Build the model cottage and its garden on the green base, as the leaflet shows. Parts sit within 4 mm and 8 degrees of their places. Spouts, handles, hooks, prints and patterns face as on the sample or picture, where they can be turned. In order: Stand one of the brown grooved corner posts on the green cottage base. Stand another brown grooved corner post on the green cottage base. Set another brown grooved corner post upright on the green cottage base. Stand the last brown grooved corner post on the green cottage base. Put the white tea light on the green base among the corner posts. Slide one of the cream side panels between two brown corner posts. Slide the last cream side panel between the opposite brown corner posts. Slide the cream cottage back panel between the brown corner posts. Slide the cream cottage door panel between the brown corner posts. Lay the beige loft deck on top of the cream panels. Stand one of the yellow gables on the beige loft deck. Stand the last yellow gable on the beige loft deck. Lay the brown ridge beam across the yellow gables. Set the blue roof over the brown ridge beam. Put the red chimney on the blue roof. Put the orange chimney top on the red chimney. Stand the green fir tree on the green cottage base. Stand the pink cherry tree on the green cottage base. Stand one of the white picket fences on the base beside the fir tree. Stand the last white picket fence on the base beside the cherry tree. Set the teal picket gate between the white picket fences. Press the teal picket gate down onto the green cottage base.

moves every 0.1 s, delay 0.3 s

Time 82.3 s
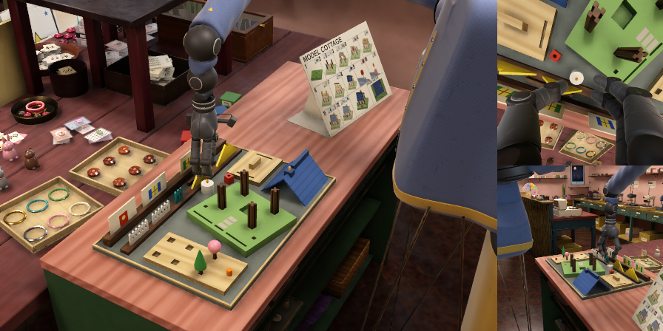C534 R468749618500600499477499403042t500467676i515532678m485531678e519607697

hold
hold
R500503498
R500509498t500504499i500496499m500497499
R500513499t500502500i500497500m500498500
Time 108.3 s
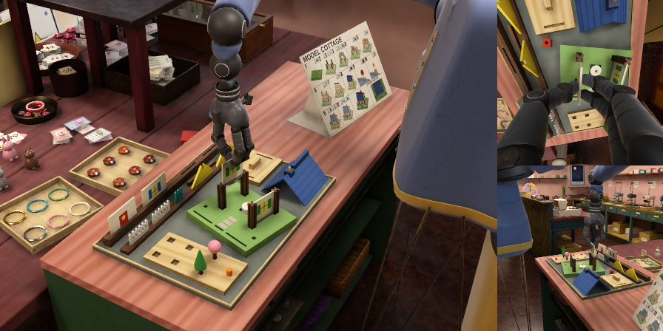C534 R487731600504600495572494431000t500489676i515509678m485509677e519598695

R501519499
R501521499
R501520498
R501517498
R501513499
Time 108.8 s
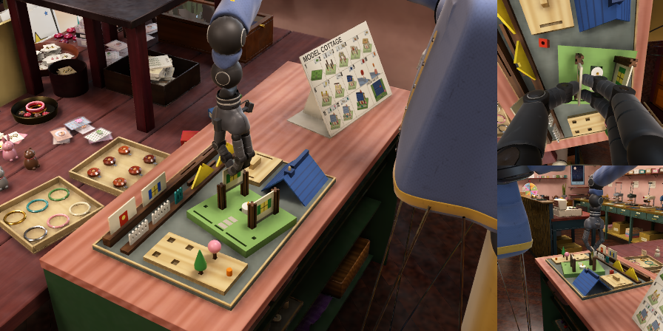C534 R487739600504600495571493430000t500489676i515509678m485509677e518605695

R501508499
R501505499e499503499
hold
hold
R500501499
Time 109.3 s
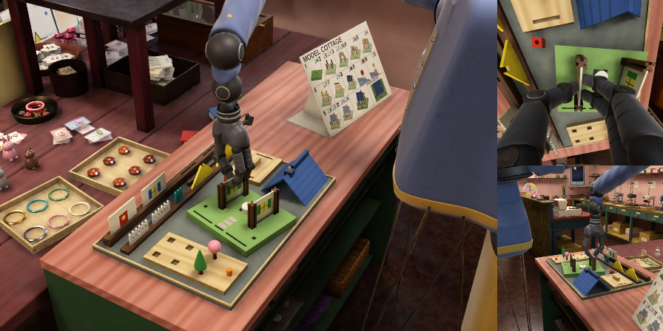C534 R487747600504600495571493430000t500489676i515509678m485509677e516610695

hold
Rt500514494i500488495m500489496
R501500498t500505498i500496498m500496498
R501499498t500499500i500501500m500501500
Rt500498500i500502500m500502500
R501498499t500497500i500503500m500503500
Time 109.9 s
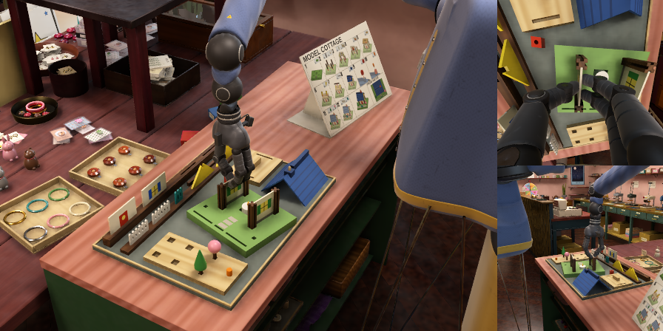C534 R487747600504600495571493430000t500489676i515510678m485510677e516610694

R501492499t500496500i500504500m500504500
R499485499t500494500i500506500m500506500
R493479499
R484476499501499500500
R471482500501497501500
R459491501501494501500e492492485
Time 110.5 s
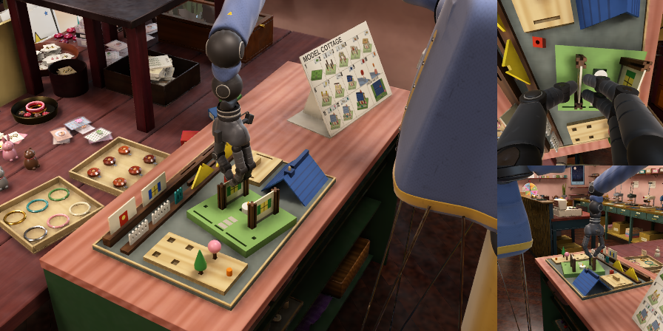C534 R487743600504600495571494430011t500482676i515516678m485516678e517606695

R450499502501493501500i500501500e488496480
R446503502502492502500e486500478
R446506502502492502500e485504477
R448506502501492503500e485506476
R453506501501492503500e486507477
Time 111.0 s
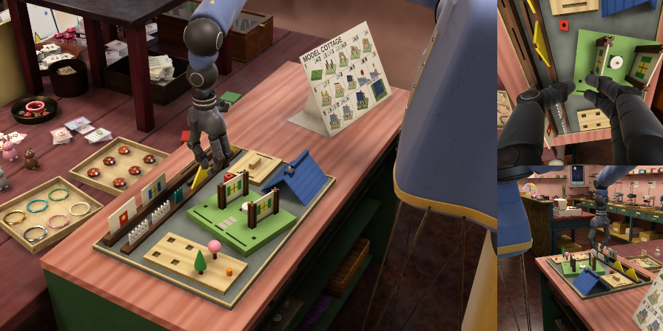C534 R466737601503600497577495437015t500480676i515518678m485518678e512602686

R458505501501494503500e487508478
R467506501501496502500e490506482
R475506501501497502500e492508486
R485506500e494510491
R493506499e496507494
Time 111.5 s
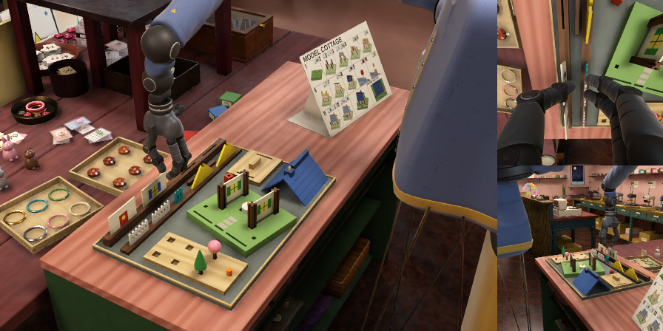C534 R439741603501600499585498448015t500480676i515518678m485518678e505604674

R498504499e498504497
R500501499500499501500e499504499
R501499499
hold
hold
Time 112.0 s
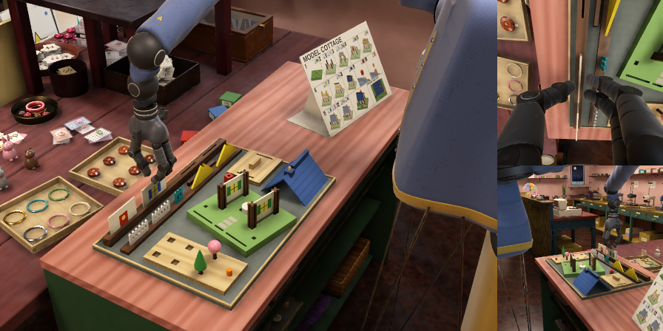C534 R433744603500600499586500450015t500480676i515518678m485518678e503606671

hold
R501504498t500501500i500499500
R501510498t500505498i500496499m500496499
R501512499t500501500i500499500m500499500
R500511499t500505499i500496499m500496499
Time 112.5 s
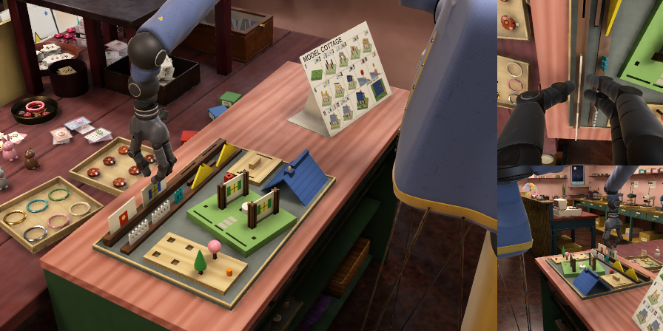C534 R433745603499600499587500450015t500480676i515518678m485518678e503607671

R501508499t500500501i500499500m500500501
R501505499t500498501i500501501m500501501
R501502499t500497501i500502501
hold
hold
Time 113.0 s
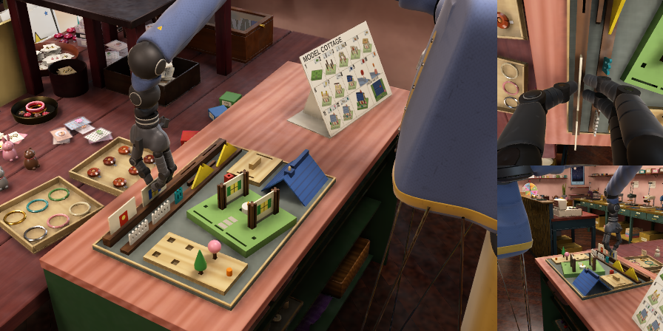C534 R433751603499600499587500450010t500484676i515515677m485516678e503611671

hold
Rt500504500i500495500m500495500
hold
Rt500504500i500495500m500495500
Rt500504500i500495500m500495500
Rt500504500i500495500m500495500
Rt500501500i500499500m500499500
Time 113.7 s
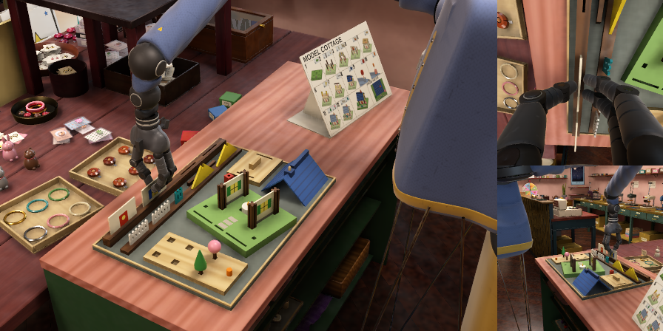C534 R433751603499600499587500450005t500485676i515513678m485513678e503611671

Rt500507496i500495497m500494497
Rt500515492i500489494m500489494
Rt500520489i500485492m500484492
Rt500519491m500485493
R500495498i500486494
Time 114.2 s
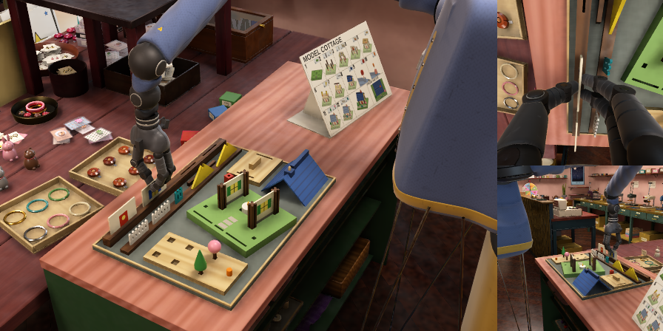C534 R433751603499600499587500450000t500488676i515509677m485509678e503611671

R500490498
R501486499
R501484499
R502478499
R505471499
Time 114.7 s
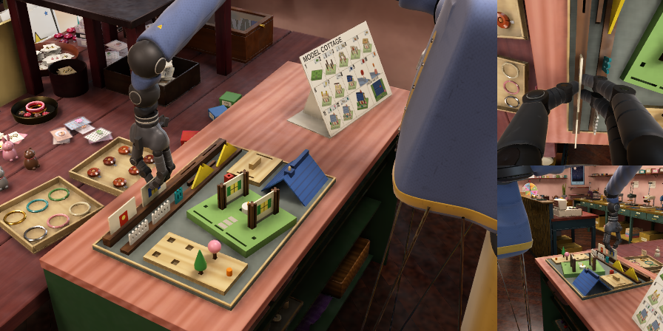C534 R433748603499600499587500450000t500489675i515509677m485509678e503609671

R513466497500496499500e507476505
R525464496500489499500
R536467496500481499500
R547474495500475499500
R552482494500471498500e514476513
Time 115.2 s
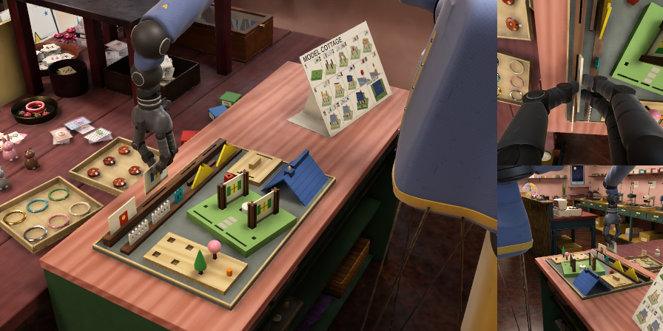C534 R439733603500600499590500457000t500489675i515509677m485509678e507597675

R553489495500469498500e513479511
R552494494500469498500e511483508
R551497494500469497500e509486506
R552498494500468497500e508487505
R554498494500468498500e507488503
